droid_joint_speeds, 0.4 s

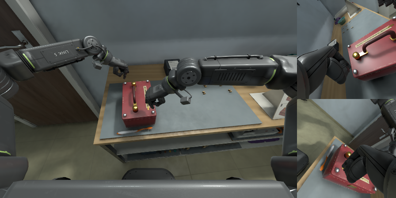R joints 101 43 -102 124 102 -45 -12, 383 -20 926, -1 2 -100, 4 100 1, 0, tips 18 37 67, 14 40 105, 5 37 62, -9 34 55, -19 33 50. L joints 99 43 -104 84 -57 51 141, 572 131 926, -3 -4 -100, -35 94 -2, 0, tips 17 -37 68, 14 -40 105, 5 -37 62, -8 -34 55, -19 -32 50. Torso joints 643. Base. Head 0 52. Camera 129 0 1306, 61 0 -79, 0 -100 0

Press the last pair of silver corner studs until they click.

[0.04, -0.19, -0.09, -0.45, -0.12, 0.09, 0.32, 1.00, 0.000, 0.000, 0.000, 0.000, 0.000, 0.000, 0.000, 0.000, 0.000, 0.000, 0.000, 0.000, 0.000, 0.000, 0.000, 0.17, 0.33, -0.03, 0.80, -0.11, 0.02, 0.07, 1.00, 0.000, 0.000, 0.000, 0.000, 0.000, 0.000, 0.000, 0.000, 0.000, 0.000, 0.000, 0.000, 0.000, 0.000, 0.000, 0.001, 0.000, 0.000, 0.000, 0.00, 0.00]
